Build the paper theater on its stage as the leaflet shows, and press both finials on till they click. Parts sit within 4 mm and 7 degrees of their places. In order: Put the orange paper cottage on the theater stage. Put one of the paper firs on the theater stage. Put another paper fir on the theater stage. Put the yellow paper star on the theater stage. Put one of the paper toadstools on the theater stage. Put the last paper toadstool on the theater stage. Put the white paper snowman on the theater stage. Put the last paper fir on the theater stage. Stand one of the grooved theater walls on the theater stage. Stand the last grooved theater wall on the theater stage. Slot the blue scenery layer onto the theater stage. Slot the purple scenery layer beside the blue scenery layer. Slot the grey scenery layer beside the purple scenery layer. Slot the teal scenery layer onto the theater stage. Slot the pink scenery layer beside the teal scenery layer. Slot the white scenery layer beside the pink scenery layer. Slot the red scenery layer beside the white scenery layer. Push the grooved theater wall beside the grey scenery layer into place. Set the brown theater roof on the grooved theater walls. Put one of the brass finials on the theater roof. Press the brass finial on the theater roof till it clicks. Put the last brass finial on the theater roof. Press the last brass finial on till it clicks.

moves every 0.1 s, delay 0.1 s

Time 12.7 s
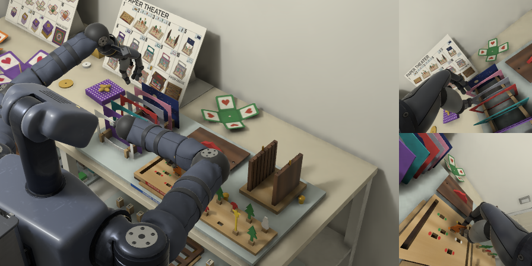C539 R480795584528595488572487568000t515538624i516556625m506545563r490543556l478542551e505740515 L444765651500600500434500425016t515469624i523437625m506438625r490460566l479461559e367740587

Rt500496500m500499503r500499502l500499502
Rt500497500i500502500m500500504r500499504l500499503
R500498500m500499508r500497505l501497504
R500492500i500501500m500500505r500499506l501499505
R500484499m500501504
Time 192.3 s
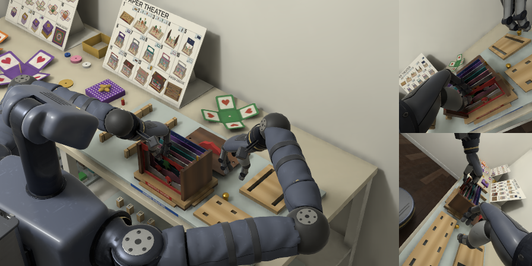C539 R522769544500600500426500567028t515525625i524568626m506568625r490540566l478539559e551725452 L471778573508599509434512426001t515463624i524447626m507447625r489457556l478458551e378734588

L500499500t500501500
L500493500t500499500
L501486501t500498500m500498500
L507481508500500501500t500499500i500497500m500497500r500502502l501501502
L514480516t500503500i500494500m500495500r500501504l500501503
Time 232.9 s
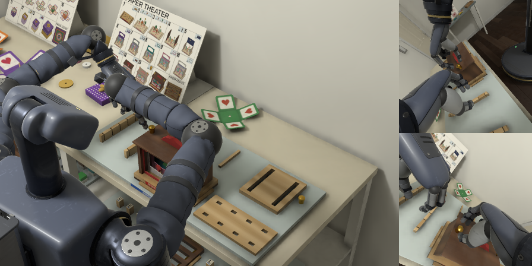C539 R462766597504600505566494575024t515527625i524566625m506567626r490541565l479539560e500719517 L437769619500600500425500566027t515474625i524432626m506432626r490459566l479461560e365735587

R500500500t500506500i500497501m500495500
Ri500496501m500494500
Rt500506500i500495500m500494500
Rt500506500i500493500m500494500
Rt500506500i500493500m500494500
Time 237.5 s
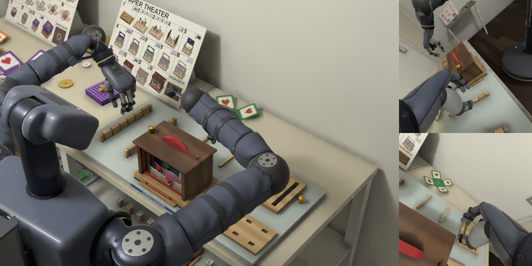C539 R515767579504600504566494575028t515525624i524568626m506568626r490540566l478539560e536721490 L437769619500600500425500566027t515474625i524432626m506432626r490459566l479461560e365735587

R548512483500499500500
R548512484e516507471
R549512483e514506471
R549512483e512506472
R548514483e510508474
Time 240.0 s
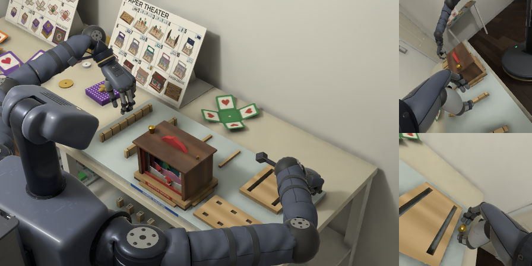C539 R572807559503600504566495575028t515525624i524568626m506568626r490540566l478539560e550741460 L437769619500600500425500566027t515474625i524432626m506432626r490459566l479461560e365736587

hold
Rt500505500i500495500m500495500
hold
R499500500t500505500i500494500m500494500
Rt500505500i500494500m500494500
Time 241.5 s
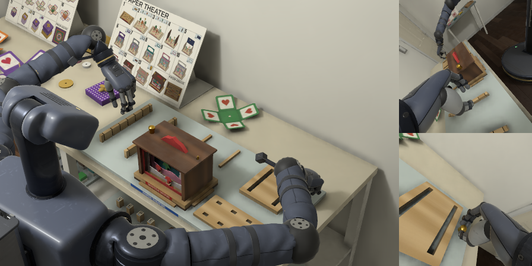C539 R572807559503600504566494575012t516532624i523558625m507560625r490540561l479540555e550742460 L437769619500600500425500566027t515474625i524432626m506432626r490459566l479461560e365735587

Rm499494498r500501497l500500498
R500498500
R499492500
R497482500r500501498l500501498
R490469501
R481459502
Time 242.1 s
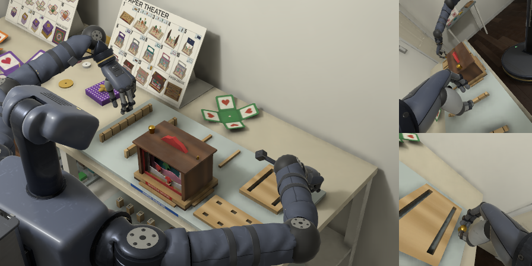C539 R571804559503600504566494575012t516532624i523558625m506559625r490541558l479540552e550740459 L437769619500600500425500566027t515474625i524432626m506432626r490459566l479461560e365735587

R471458503r499501499l500501499
R463461504t500513496e500481504
R458466505t500515495i499493498m500493497r499502499e498482508
R456470505t501516495i499492498m500492497e497484512
R454474505t501517494
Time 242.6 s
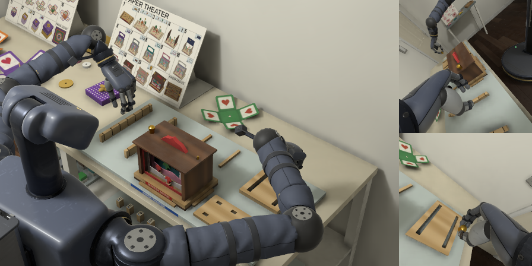C539 R552781561504600505566494575011t515533624i524558625m506560625r490543556l478542551e550730461 L437769619500600500425500566027t515474625i524432626m506432626r490459566l479461560e365736587

R453474506
R452475506500500500500m500491496
R452476506
R452477505e489485525
R451477505e487482526
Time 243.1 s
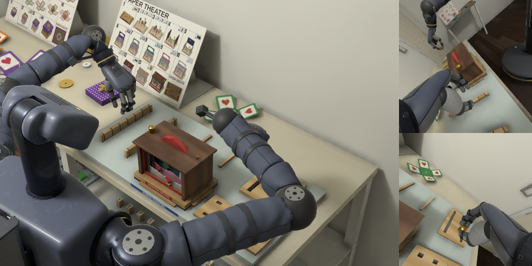C539 R526768564504600505566494574011t515533624i524558626m507560626r490543556l478542551e546723472 L437769619500600500425500566027t515474625i524432626m506432626r490459566l479461560e365735587

R451478506e485482527
R452480506
R456486505
R463492504
R476504502
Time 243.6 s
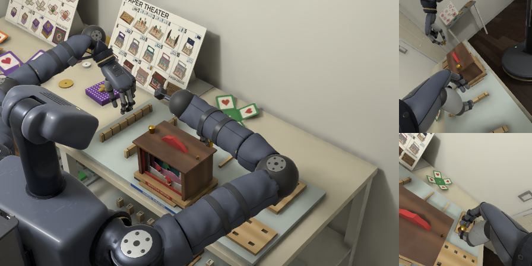C539 R503758567504600505566494575011t515533624i524558626m507560626r490543556l478542551e538717485 L437769619500600500425500566027t515474625i524432626m506432626r490459566l479461560e365735587

R488514501
R496517500
R500514500
R500509500
R500504500
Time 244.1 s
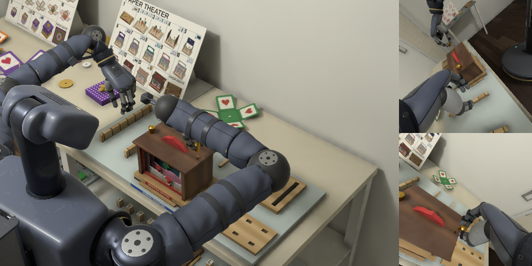C539 R496764567504600504566494575011t515533624i524558626m507560626r490543556l478542551e536720489 L437769619500600500425500566027t515474625i524432626m506432626r490459566l479461560e365735587

R500501500
R500501500
hold
hold
hold
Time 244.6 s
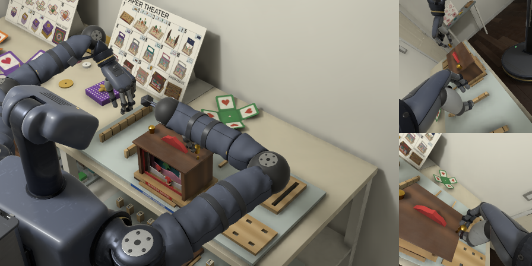C539 R496765567504600505566494575011t515533624i524558626m507560626r490543556l478542551e536720489 L437769619500600500425500566027t515474625i524432626m506432626r490459566l479461560e365735587

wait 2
R500500499t502516495i498492497m499491496
R500501499
R501503499
R501505499t502514496i499493498m500492497
R500506500t501511497i499494498m500494498
R500506500
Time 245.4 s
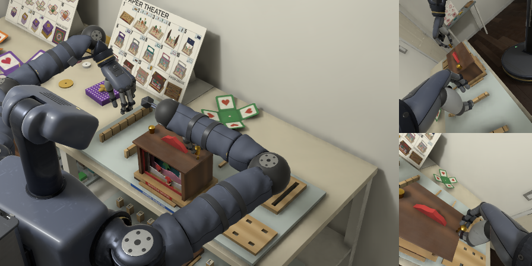C539 R496766567504600505566494575011t516533624i524558626m506559626r490543556l478542551e536721489 L437769619500600500425500566027t515474625i524432626m506432626r490459566l479461560e365735587

R500505500m499494497
R500505500i499495498
R500505500
R500506499e500500500
R500507499t501514496i499494498
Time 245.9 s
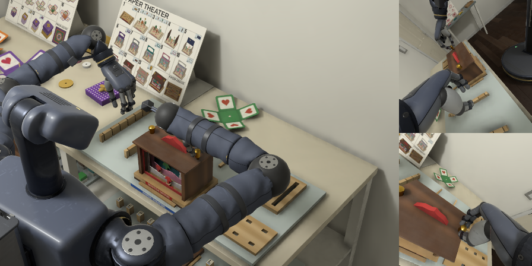C539 R496769567504600505566494575011t516532624i524558625m506559625r490543556l478542551e536722489 L437769619500600500425500566027t515474625i524432626m506432626r490459566l479461560e365735587

R500499500t501517494i498493497m500493497
Rm500493498
hold
Rt501515495i498492497
hold
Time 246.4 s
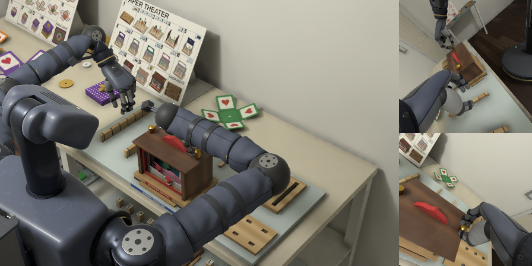C539 R496769567504600504566494575011t516534624i524559625m506560626r490543556l478542551e536722489 L437769619500600500425500566027t515474625i524432626m506432626r490459566l479461560e365735587

hold
R500495500t500510497i499493498m500494497
R501491500
R500488500
R500489499t500511497i499494498
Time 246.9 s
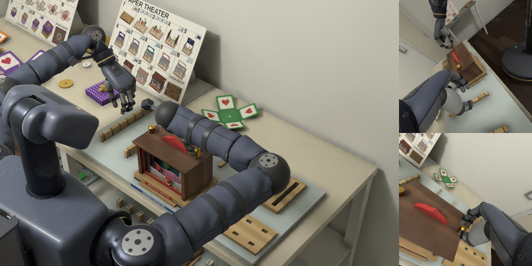C539 R496767567504600505566494575011t516533624i524558625m506559625r490543556l478542551e536721489 L437769619500600500425500566027t515474625i524432626m506432626r490459566l479461560e365735587

R500493499
R500498500
R500501501
hold
R500501499
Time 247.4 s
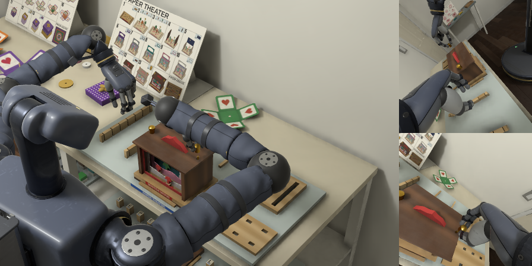C539 R496765567504600505566494575011t516532624i524558625m506559625r490543556l478542551e536720489 L437769619500600500425500566027t515474625i524432626m506432626r490459566l479461560e365735587

hold
hold
R500500500
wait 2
R500500500t499512496m500495498
hold
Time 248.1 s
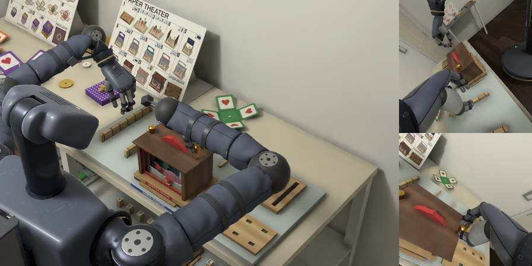C539 R496765567504600505566494575011t516533624i524558625m506559625r490543556l478542551e536720489 L437769619500600500425500566027t515474625i524432626m506432626r490459566l479461560e365735587

hold
R500501500499500500500
R500503500
R500505500
R500505500
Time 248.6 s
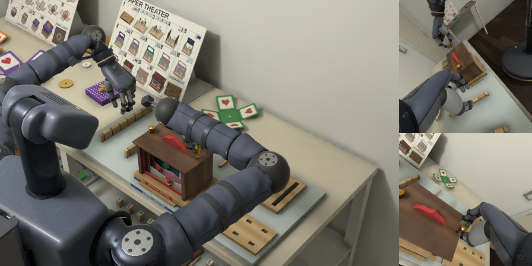C539 R496766567504600504566495575011t515533624i524558625m506560626r490543556l478542551e536720490 L437769619500600500425500566027t515474625i524432626m506432626r490459566l479461560e365735587

R500505499
R500506499
R500506500
R500505500
R500505500
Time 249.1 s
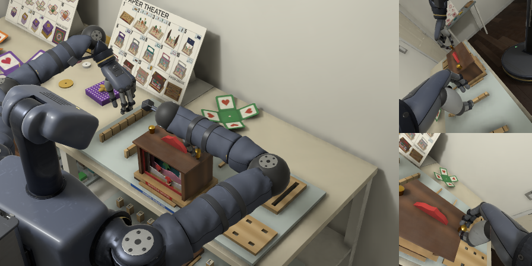C539 R496769567504600504566495575011t515533624i524558625m506560626r490543556l478542551e536722490 L437769619500600500425500566027t515474625i524432626m506432626r490459566l479461560e365735587

R500505500
R500504500
hold
hold
Rt501509497i499495498m500495498
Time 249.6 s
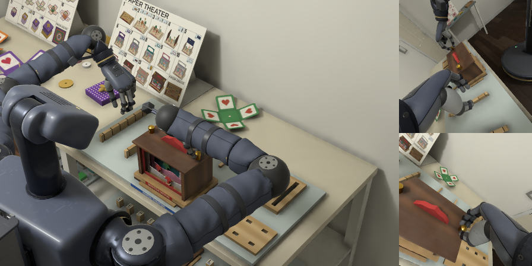C539 R496771567504600504566495575011t515533624i524558625m506560626r490543556l478542551e536723490 L437769619500600500425500566027t515474625i524432626m506432626r490459566l479461560e365735587

Rt500503499i499498499m500498499
Rt500499500i500501500m500501500
R500500499t500498500i500502500m500502500
Rt500497500i500503500m500503500
Rt500496500i500504500m500504500
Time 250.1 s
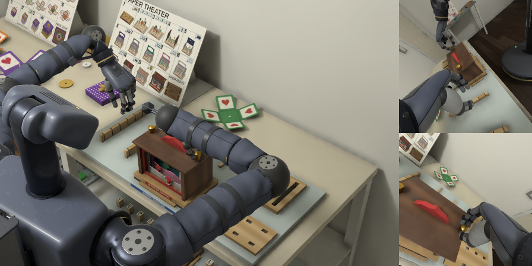C539 R496771567504600504566495575015t514531624i524560625m506562626r490543556l478542551e536723490 L437769619500600500425500566027t515474625i524432626m506432626r490459566l479461560e365735587

Ri500506500m500505500r500499502l500499501
R500500500r500498506l501498505
Rr500498504l500499504
Rt501500500r500499507l501499506
Rm501499499r500499505
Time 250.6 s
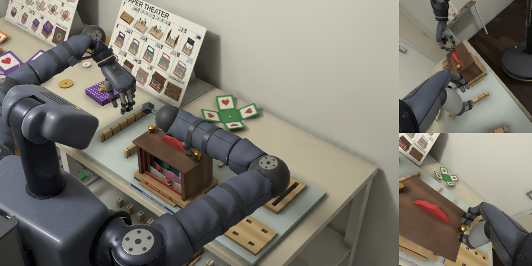C539 R496771567504600504566495575024t514527624i524566625m506567626r490541561l478540555e536723490 L437769619500600500425500566027t515474625i524432626m506432626r490459566l479461560e365735587

R500495500r500499505l501499504
R500491500r500500502l500500502
R500489499
R500491497i499500500
R500495497
